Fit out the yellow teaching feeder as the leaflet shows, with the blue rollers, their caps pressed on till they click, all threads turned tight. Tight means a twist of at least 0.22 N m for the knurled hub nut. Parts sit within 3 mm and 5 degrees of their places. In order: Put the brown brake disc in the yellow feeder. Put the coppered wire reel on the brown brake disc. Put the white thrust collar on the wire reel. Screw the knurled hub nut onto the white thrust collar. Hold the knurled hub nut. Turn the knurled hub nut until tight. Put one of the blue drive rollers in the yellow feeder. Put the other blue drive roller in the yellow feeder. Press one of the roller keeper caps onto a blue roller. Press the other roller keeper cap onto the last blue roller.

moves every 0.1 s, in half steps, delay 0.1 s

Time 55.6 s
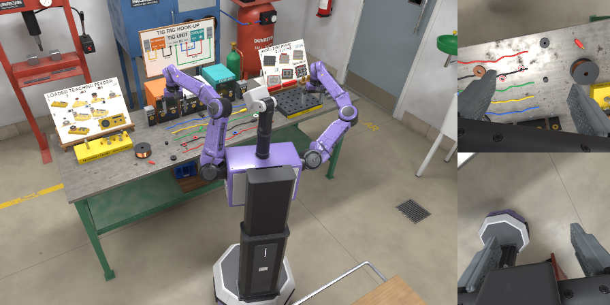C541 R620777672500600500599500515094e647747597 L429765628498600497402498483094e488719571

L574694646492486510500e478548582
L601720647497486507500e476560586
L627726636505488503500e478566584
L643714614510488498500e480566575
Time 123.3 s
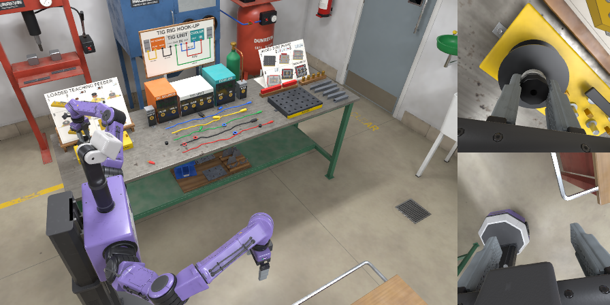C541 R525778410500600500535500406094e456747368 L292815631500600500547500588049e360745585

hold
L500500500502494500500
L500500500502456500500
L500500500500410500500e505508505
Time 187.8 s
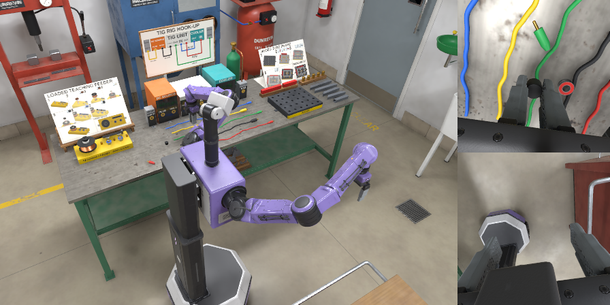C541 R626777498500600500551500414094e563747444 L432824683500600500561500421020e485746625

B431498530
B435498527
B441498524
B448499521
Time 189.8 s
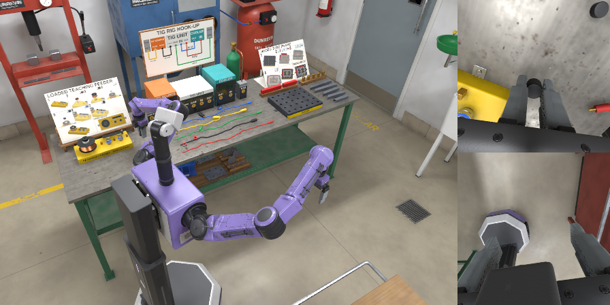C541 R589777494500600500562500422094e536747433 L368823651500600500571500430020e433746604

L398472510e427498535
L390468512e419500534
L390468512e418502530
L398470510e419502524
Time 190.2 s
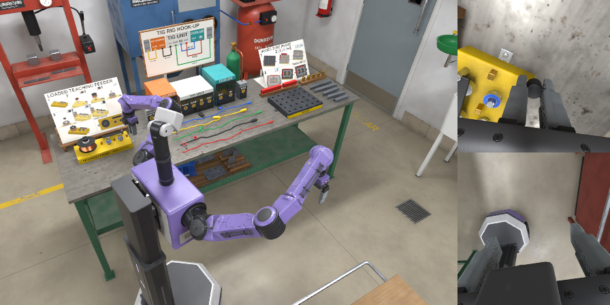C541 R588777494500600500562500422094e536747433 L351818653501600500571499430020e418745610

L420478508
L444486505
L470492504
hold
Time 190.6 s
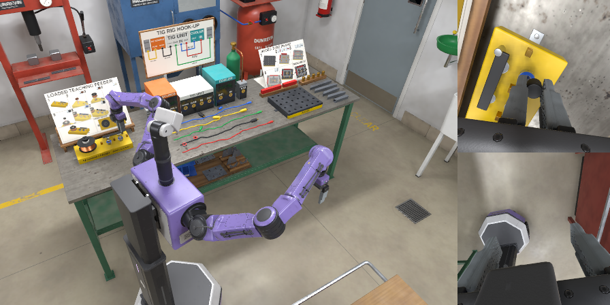C541 R588777494500600500562500422094e536747433 L338815654501600500571499430020e409745612

hold
hold
hold
L495506495
L490514492
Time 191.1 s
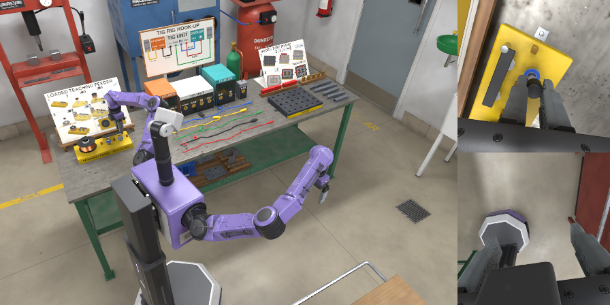C541 R588777494500600500562500422094e536747433 L337814654500600500571500430020e408745613

L487530488
L487544488502500502500
L492548491
L497542495
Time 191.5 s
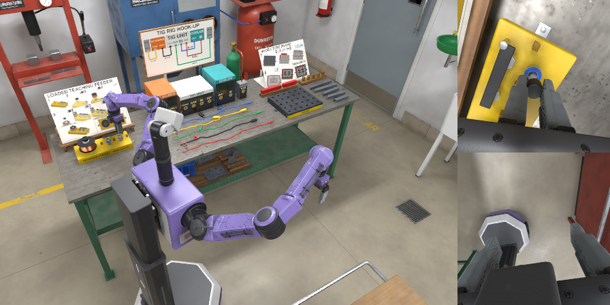C541 R588777494500600500562500422094e536747433 L335820652500600500571500430020e407747614

L500530500
L500524500
L500520500
L500516500e502512508
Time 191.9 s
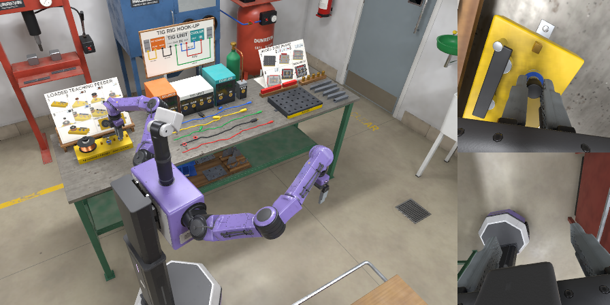C541 R589777494500600500562500422094e536747433 L335825652499600501571501430020e407749615

L500512500
hold
hold
hold
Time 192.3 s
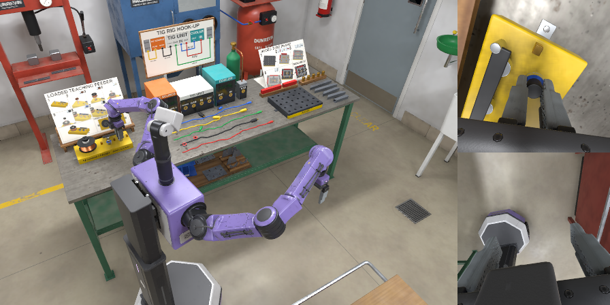C541 R589777494500600500562500422094e536747433 L335827652499600501571501430020e407750615

hold
L500506500
L500512500
L500516500
L500520500
hold
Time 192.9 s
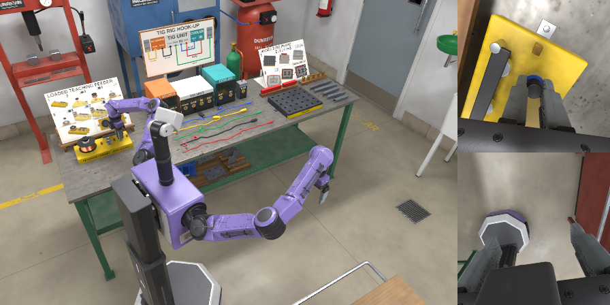C541 R589777494500600500562500422094e536747433 L335827652499600501571501430020e407750616

hold
L500512500
L500504500
L500498500
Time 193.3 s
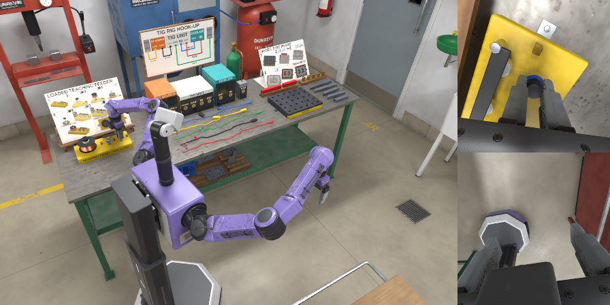C541 R589778494500600500562500422094e536747433 L334827652499600501571502430020e407750616

L502492500
hold
hold
L502490500
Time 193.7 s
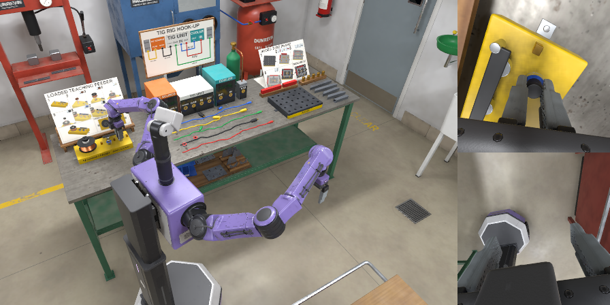C541 R588777494500600500562500422094e536747433 L334827652500600500571500430020e407750615

hold
hold
L502494500
L502498500500500500514
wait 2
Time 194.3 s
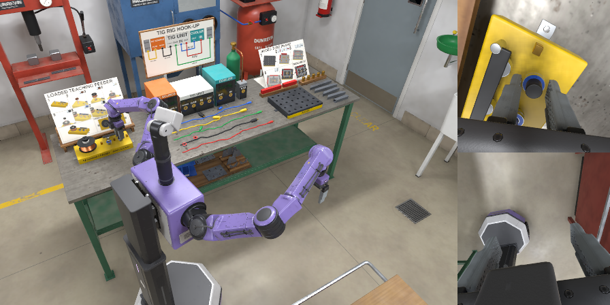C541 R589777494500600500562500422094e536747433 L335827652499600500571501430034e407750615

hold
L498500500
L498482500
L506460499
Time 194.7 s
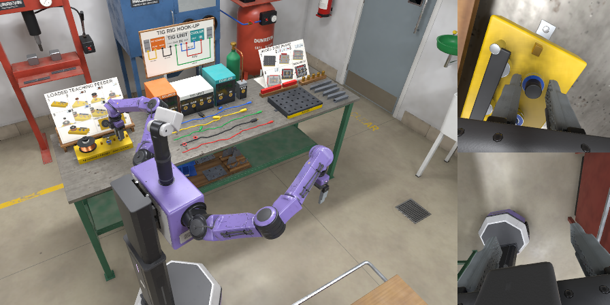C541 R588777494500600500562500422094e536747433 L335827652500600500571500430034e407750615

L543454502e541480482
L586462503e574480473
L628488507e604490467
L649508509500500500510e610494460
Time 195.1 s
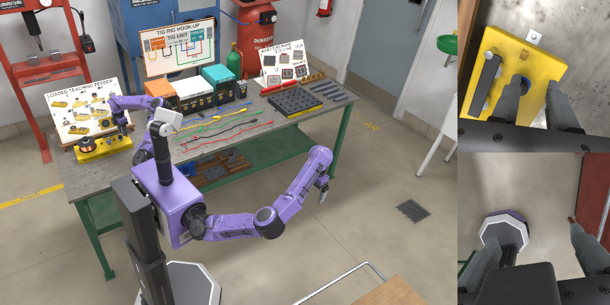C541 R588777494500600500562500422094e536747433 L346820653499600501571501430034e417746611

L657526510e609502456
L657534510e602508451
L655538510e594512449
L655540510e585516446
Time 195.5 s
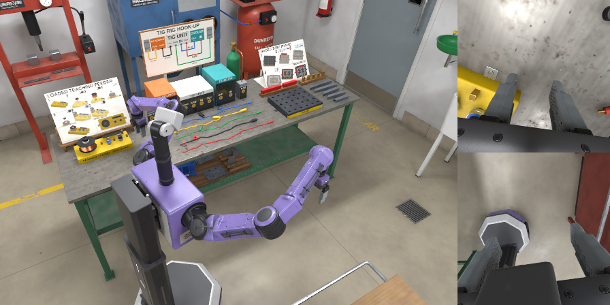C541 R588777494500600500562500422094e536747433 L373825655499600501571501430044e436747603

L651540509e575516448
L640540507e564518453
L609532505e548514462
L576524503
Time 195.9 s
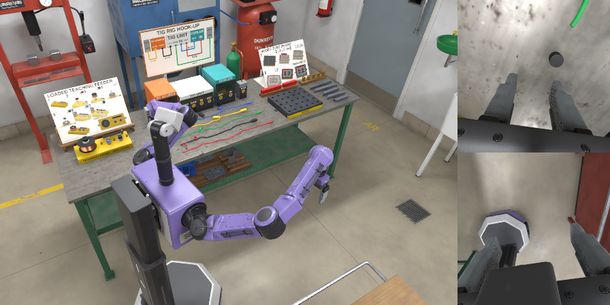C541 R589777494500600500562500422094e536747433 L398832656499600501571501430044e448750594

L539512502
hold
L502502502
hold
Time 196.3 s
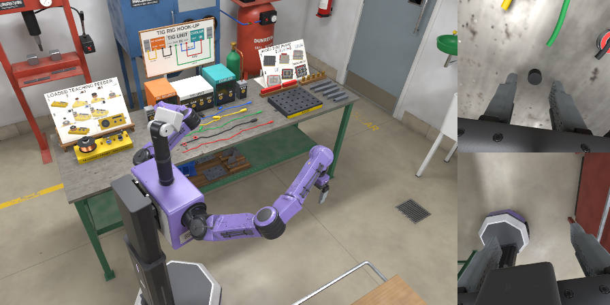C541 R588777494500600500562500422094e536747433 L402833656499600501571501430044e450751592

hold
L500510498
L500520498498500500500
L499532496
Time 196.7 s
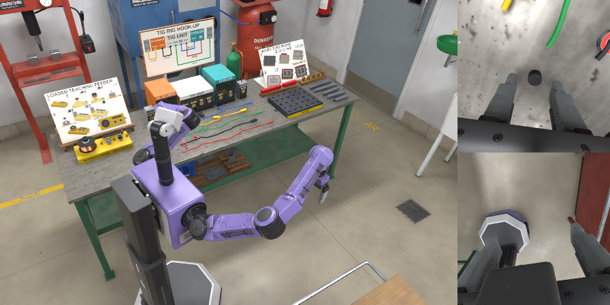C541 R589777494500600500562500422094e536747433 L403835656500600501571501430044e450751593

L500538498
L500538498500500498500
L500532500e502518510
L502520500
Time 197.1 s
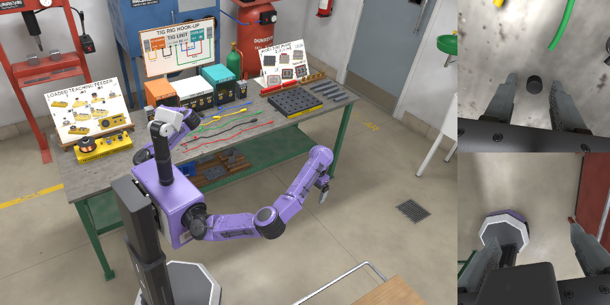C541 R589777494500600500562500422094e536747433 L403841656500600500571500430044e450754595

hold
hold
L500498498500500500460
L498498498500500500460
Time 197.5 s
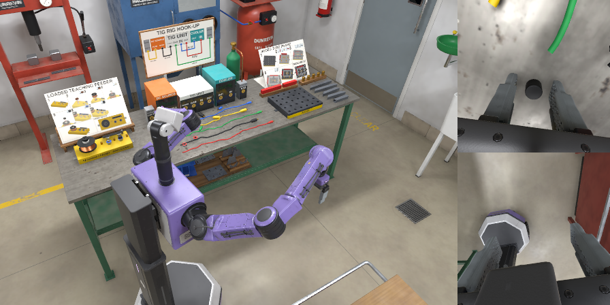C541 R589777494500600500562500422094e536747433 L403842656500600500571500430039e450755595

L498500500500500500461
hold
hold
hold
hold
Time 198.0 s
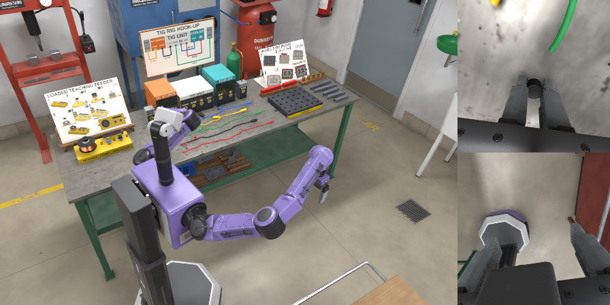C541 R589777494500600500562500422094e536747433 L403842656500600500571500430020e450755595

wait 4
L500484500
L496464499
L468442494
L435432489e474468505
L399434483e460472522
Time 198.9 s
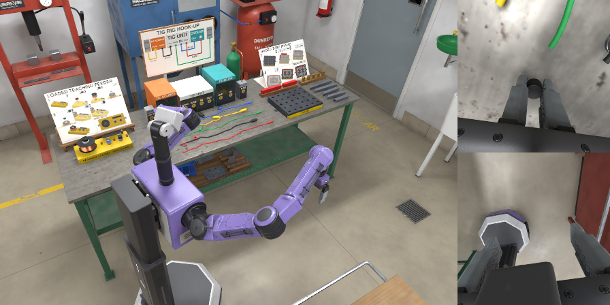C541 R589778494500600500562500422094e536747433 L400836655500600500571500430020e448750594

L378444481e449476532
L368456481e441480540
L365462480e433482542
L365466480e427486543
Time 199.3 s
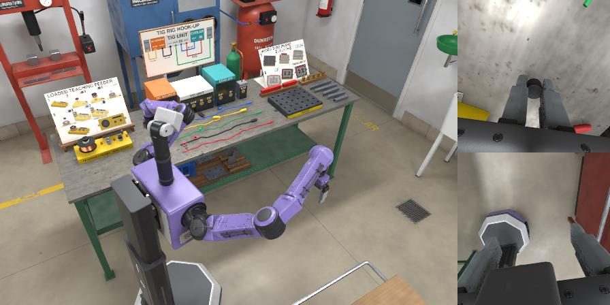C541 R588777494500600500562500422094e536747433 L379826652501600500571499430020e438746601

L365468478e421490542
L363470478e416492541
L363472478e410496538
L364474480e405498533
